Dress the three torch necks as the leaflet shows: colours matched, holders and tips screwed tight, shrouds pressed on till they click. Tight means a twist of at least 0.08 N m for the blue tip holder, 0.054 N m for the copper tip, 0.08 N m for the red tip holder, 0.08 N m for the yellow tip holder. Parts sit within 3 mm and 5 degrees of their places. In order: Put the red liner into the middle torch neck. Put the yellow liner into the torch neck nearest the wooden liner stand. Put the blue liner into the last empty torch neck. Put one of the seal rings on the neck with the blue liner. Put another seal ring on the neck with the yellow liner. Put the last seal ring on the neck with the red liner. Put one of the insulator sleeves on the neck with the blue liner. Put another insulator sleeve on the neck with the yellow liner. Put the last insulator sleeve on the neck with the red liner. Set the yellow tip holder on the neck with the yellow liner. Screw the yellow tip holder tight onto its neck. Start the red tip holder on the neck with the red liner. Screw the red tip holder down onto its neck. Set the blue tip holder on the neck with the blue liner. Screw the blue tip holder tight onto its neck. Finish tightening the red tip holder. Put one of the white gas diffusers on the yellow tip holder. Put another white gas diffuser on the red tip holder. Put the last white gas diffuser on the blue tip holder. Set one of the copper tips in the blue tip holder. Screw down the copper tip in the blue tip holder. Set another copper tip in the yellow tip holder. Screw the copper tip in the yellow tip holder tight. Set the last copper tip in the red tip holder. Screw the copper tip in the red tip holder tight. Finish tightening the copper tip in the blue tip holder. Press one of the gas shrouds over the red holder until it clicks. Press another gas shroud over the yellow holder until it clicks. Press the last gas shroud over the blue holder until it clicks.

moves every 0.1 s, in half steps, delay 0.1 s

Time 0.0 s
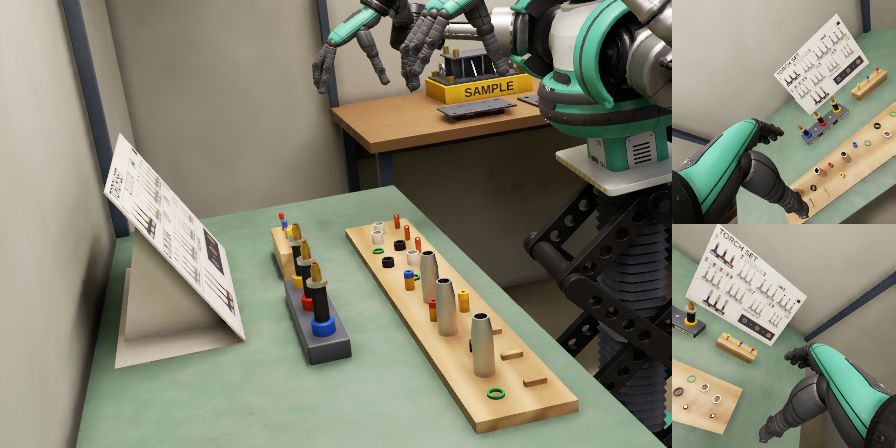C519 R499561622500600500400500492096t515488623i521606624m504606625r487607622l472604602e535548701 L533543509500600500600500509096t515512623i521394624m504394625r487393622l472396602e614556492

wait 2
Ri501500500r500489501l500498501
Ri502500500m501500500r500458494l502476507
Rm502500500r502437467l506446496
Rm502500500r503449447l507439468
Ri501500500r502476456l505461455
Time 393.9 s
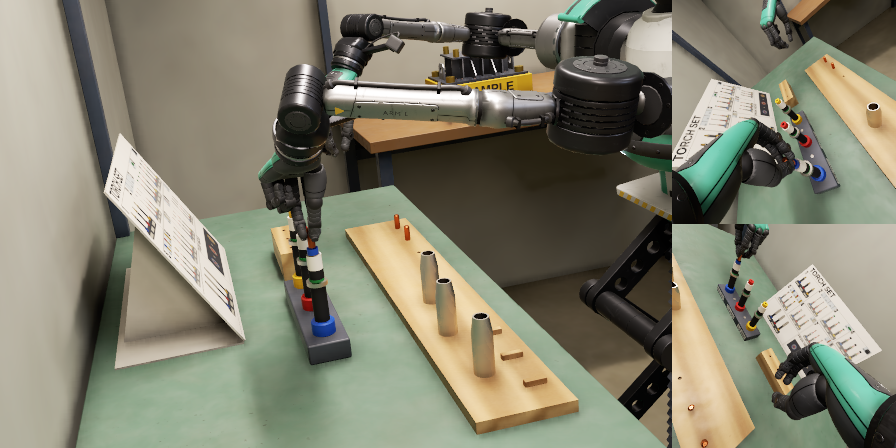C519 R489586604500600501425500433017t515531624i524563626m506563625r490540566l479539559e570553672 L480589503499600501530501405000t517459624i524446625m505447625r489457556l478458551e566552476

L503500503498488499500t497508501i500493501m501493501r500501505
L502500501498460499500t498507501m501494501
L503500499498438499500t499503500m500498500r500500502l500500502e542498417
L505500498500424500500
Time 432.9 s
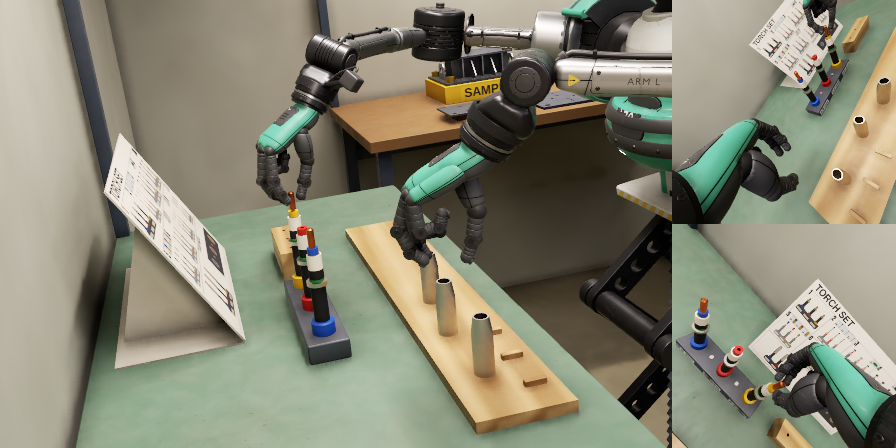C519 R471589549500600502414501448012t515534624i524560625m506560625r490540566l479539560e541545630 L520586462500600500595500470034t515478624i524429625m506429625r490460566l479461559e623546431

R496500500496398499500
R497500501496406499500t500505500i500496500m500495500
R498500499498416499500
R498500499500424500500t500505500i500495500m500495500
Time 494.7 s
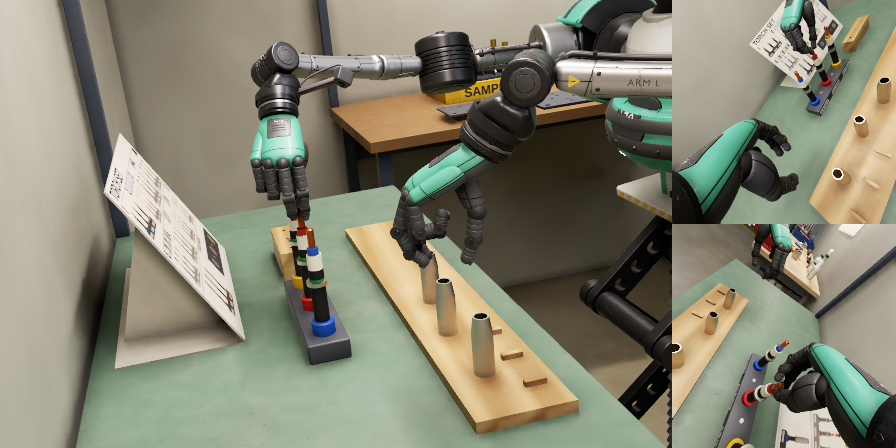C519 R474589527500600500499500400004t515538625i524559625m506554626r490540566l479539560e539554597 L520586462500600500595500470034t515478624i524429625m506429625r490460566l479461559e623546431

R500500500502508501500r500500497l501500497
R500500500502534501500e490502550
R502500501501558498500t501508498m500496499r500500497
R502500501498570499500t501510497i499496499m500497499r500500497l500500498
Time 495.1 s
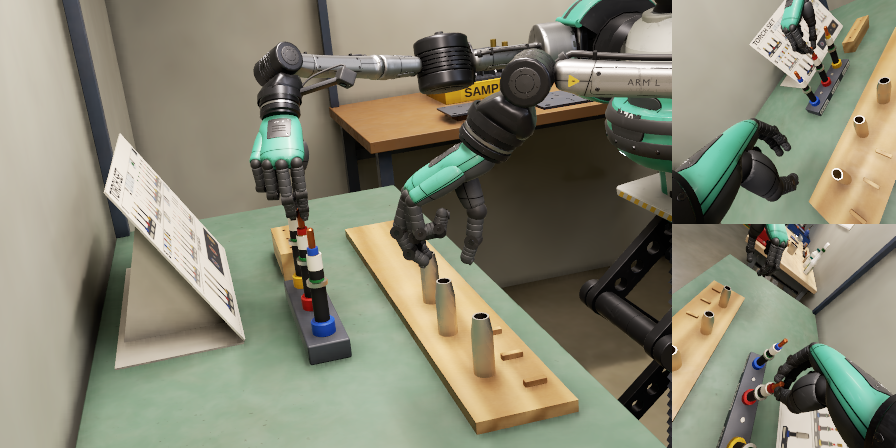C519 R474589527500600501489501401001t515539624i524557625m506554625r490540563l479540557e539554601 L520586462500600500595500470034t515478624i524429625m506429625r490460566l479461559e623546431

R503500499500582500500t502510496i499495498m500496498l500500498
R503500497500594500500t502512496i499494498r500500497l500500498
R501500496500602500500t502512495i499493497m500496497r500500497l501501498
R501500496498604499500m499496498l500501498e503462482
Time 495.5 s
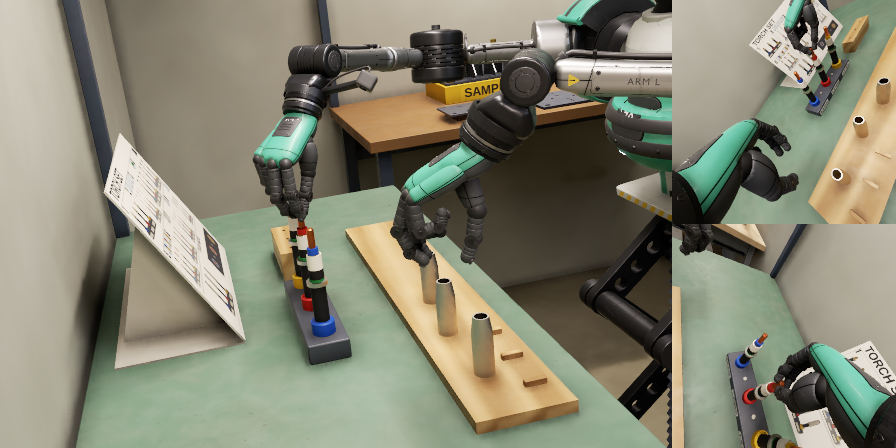C519 R475589527500600501436501423000t515540624i524557625m506553624r490540561l479540555e538552614 L520586462500600500595500470034t515478624i524429625m506429625r490460566l479461559e623546431

R500500496500604500500r500501497l500501498
R500500496501604498500
R498500495501606498500
R497498497502604501500t505513496m501499500r500501499l500501499e519486394
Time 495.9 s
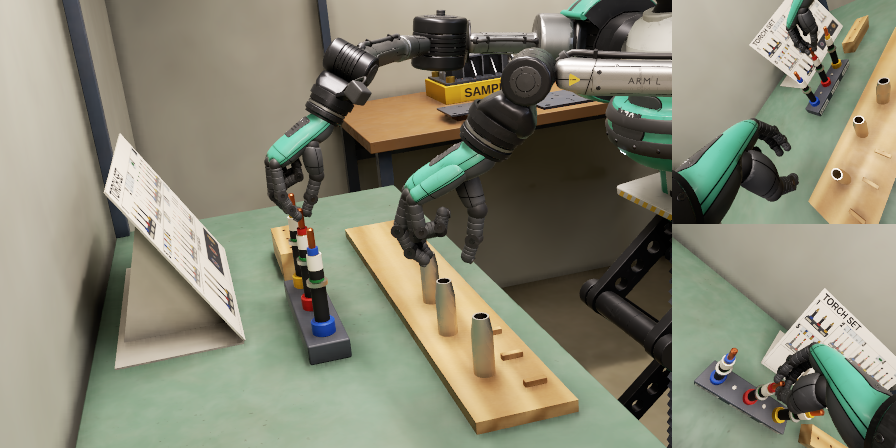C519 R475590527501600499401501486000t513541623i524556624m505551623r490541557l479541552e539546606 L520586462500600500595500470034t515478624i524429625m506429625r490460566l479461559e623546431

R497498497502594501500
R497498497503586499500
R497500497503568499500t502507498i499498500m500499500
R498500499502540501500t500500499i500501500m499500500l500499501
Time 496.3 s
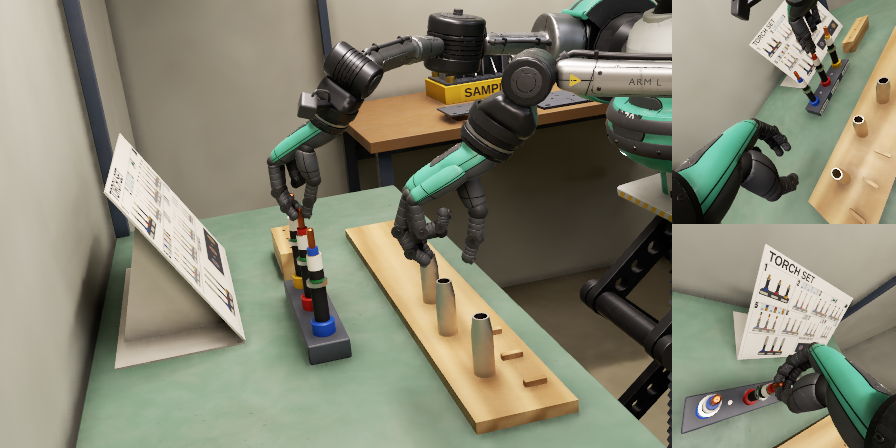C519 R475589526500600499414501552000t513540624i524555624m506551624r490542556l478542551e544545585 L521586462500600500595500470034t515478624i524429625m506429625r490460566l479461559e623546431

R498500499500514500500t500499500m500501500r500499500
R498500499501498498500t500498499i500501499m500502499
R498500499501476498500t500499500i500502500m500503500
R500500500498446499500t500498500i500503500m500504500
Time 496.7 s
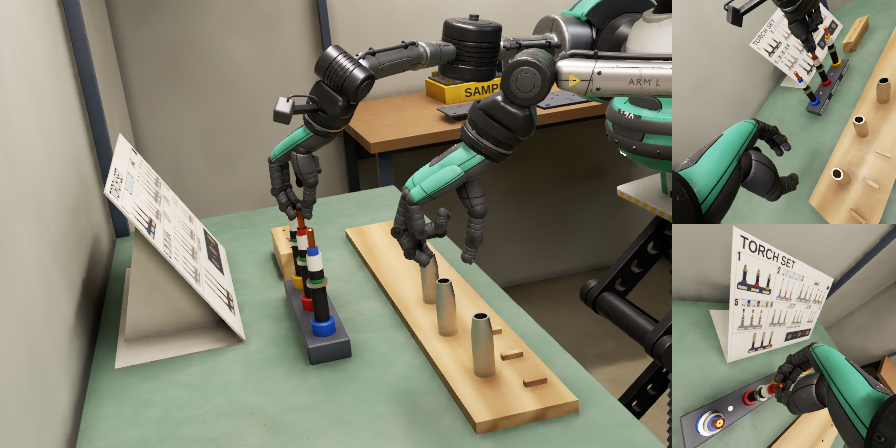C519 R475589526500600500424500565001t513538624i524556624m506551623r490541557l478541552e547546577 L520586462500600500595500470034t515478624i524429625m506429625r490460566l479461559e623546431

R499498502498424499500m500504501e462484607
R499498502499408497500i500499500m500504501
R502500501499400497500
R503500503499396497500e485510595
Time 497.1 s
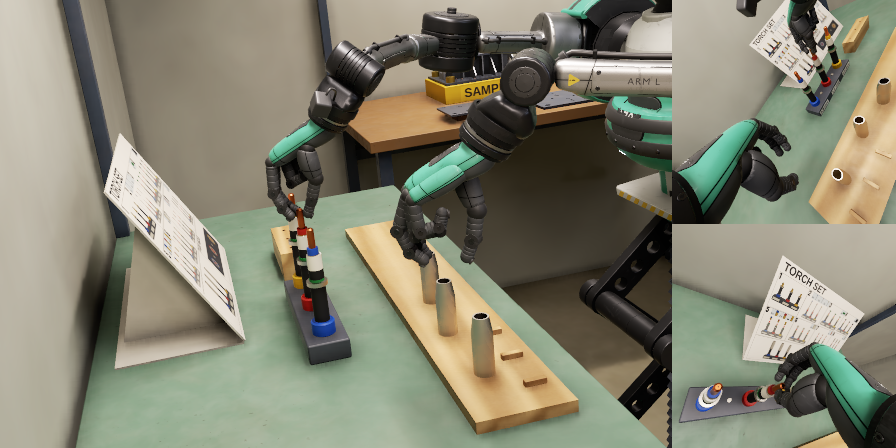C519 R474589526500600500402500521007t513535624i524559624m506555624r490541557l478541552e541544596 L520586462500600500595500470034t515478624i524429625m506429625r490460566l479461559e623546431

R501500503499396497500m500499500
R499496502498396499500
R499498502498396499500t501500500i500501500m500502500r500500502l501500501
R497498503498396499500
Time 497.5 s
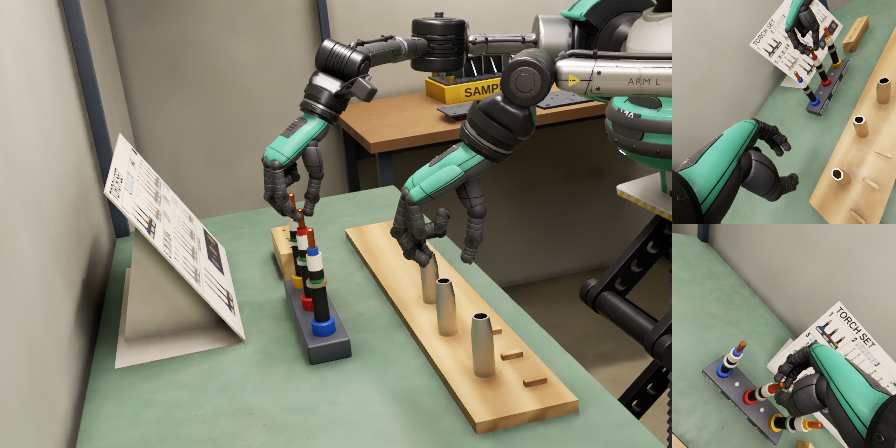C519 R475590527501600501414501450006t513536624i524557624m505555624r490541557l478541552e538548612 L520586462500600500595500470034t515478624i524429625m506429625r490460566l479461559e623546431

R497498501498400499500t502501500i500501501m501503501r500499509l501498507
R498500499496412499500t502504500i500498501m501503501
R500500500496424499500
R499500502498434499500i500495500
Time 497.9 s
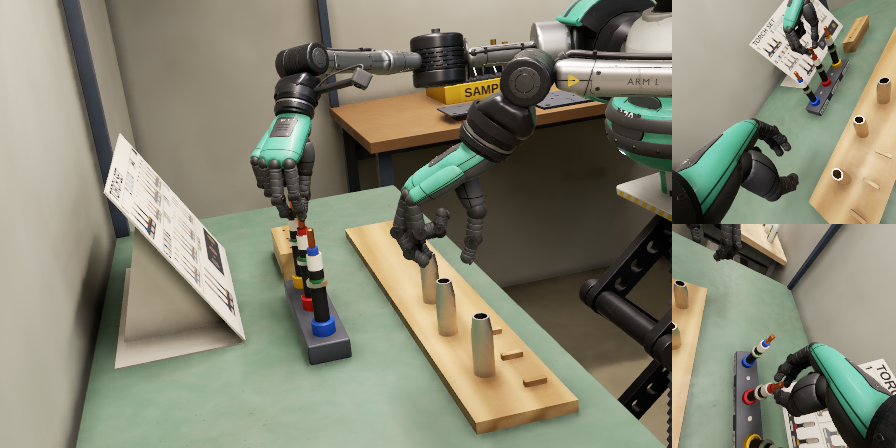C519 R474589527500600501466501406007t514537624i524558625m506558625r491540564l479539558e538554608 L520586462500600500595500470034t515478624i524429625m506429625r490460566l479461559e623546431

R500498500500454500500t500499500i499498500
Rt500504499i499497499m500498500r500501500
Rt501510497i498496498m500496499r500500497l500501498
Rt501509497i499497499l501500497
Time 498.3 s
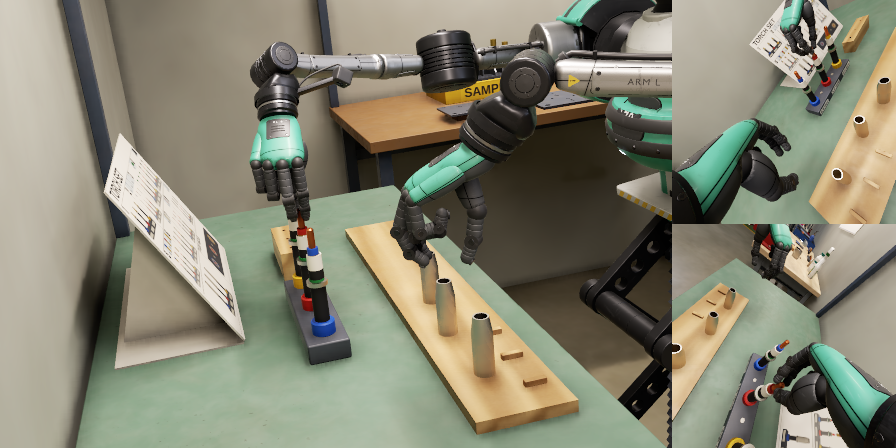C519 R474589527501600501499501400006t515537624i524556626m506560625r490540566l479539559e540553595 L520586462500600500595500470034t515478624i524429625m506429625r490460566l479461559e623546431

Rt500506498l501500497
R500500500499522502500t500506498i499496498r500500497l501500498
R501500498499548502500t500507498i499494498m500498499l500500498e487508580
R502500501500564500500t501510497r500500497l500500498
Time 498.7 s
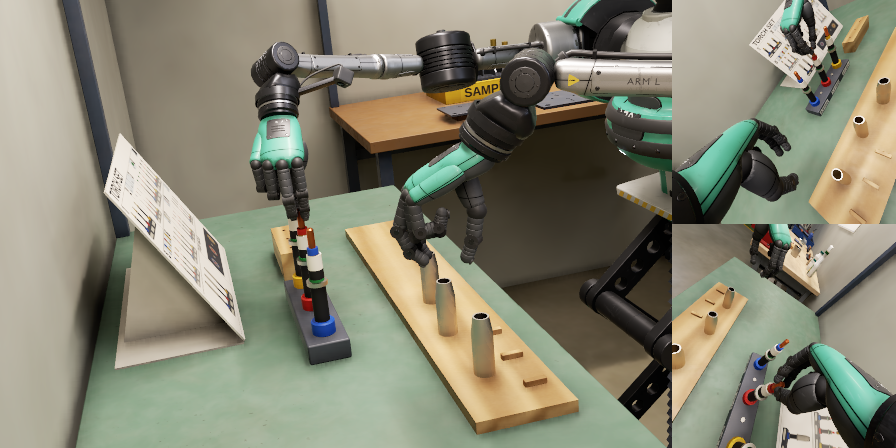C519 R474589527500600501493501400003t515539624i523556626m506556624r491540562l479539556e539554599 L520586462500600500595500470034t515478624i524429625m506429625r490460566l479461559e623546431

R502498501500576500500t502512496m499497499r500500497l500500498
R501500498500588500500t503512496i499494498l500501498
R501500498499598502500m500496498r499501498l500501498
R501500498499602502500t503512496i498493498r499501498l500501498e501460496
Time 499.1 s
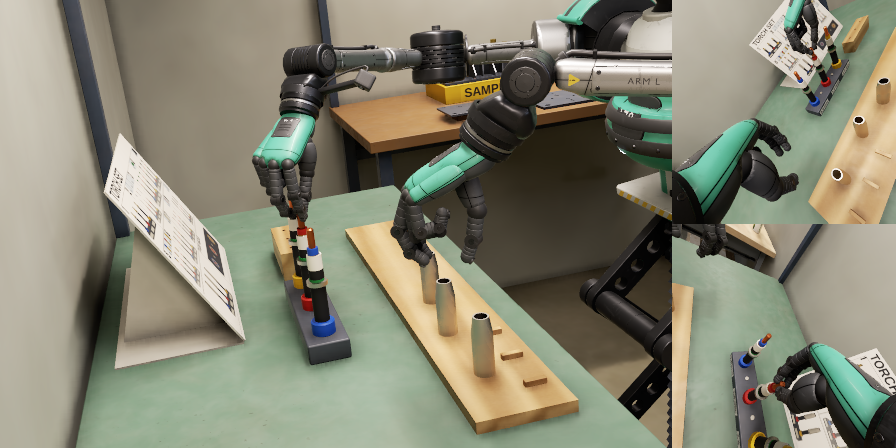C519 R475589527500600501443501418000t514540624i524555625m506555624r491540559l479539554e538552613 L520586462500600500595500470034t515478624i524429625m506429625r490460566l479461559e623546431

R499500497502604501500
R499500497502604501500r500501499l500501499
R499500497502606501500e511476421
R499500497502606501500
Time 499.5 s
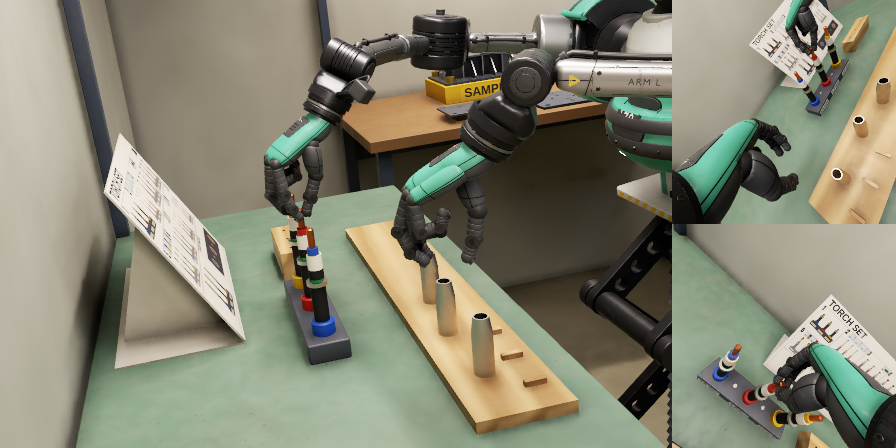C519 R475589527500600500403501477000t513540624i524554626m506555623r490541557l479541552e539545608 L520586462500600500595500470034t515478624i524429625m506429625r490460566l479461559e623546431

R499498497502600501500t504513495r500501499l500501499
R496498499502590501500
R496500499502578501500t503510497i499496498m500498499
R500500500502554501500t501504499i500499500m500499500
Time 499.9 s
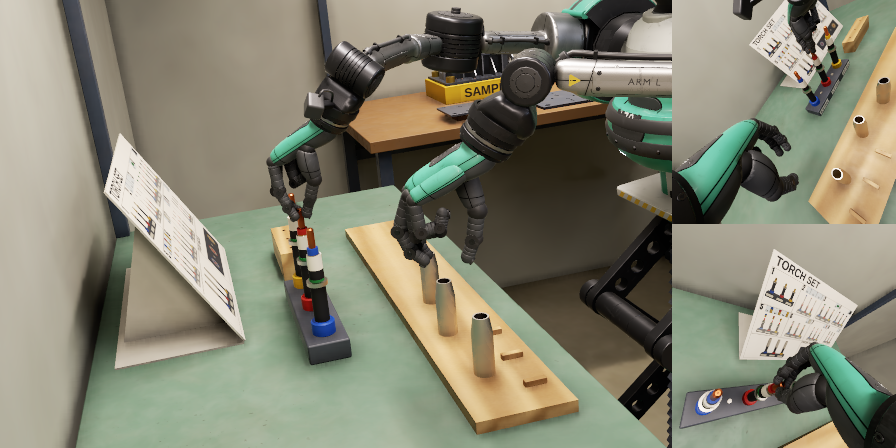C519 R475589526500600500411500546000t513540624i523554625m506555623r490542556l478542551e543545587 L520586462500600500595500470034t515478624i524429625m506429625r490460566l479461559e623546431

R500500500500526500500t501500500i500501500m500501500r500499501l500499501
R499500502501506498500t501499500i500502500m500501500
R499500502501490498500t501498500i500503500m500502500
R501500503500462500500t501498500i500503500m500503500
